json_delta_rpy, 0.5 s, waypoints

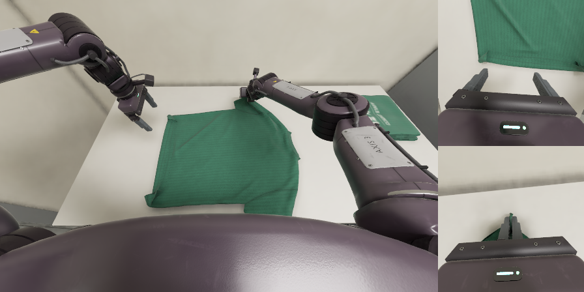R 811 -158 36, 72 0 -70, 0 -100 0, 4. L 523 259 172, 10 -18 -98, -99 -1 -10, 100. Base. Head 0 58. Camera 126 1 599, 52 0 -85, 0 -100 0

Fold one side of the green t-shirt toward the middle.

{"right": {"position": {"x": -1.3, "y": -0.1, "z": 0.9}, "grip": 0.00}, "left": {"position": {"x": 0.0, "y": -0.2, "z": 0.0}, "rotation": {"roll": 0.0, "pitch": -0.1, "yaw": -0.1}}, "base": {"forward": 0.4, "left": -0.2, "turn_left": 0.0}}
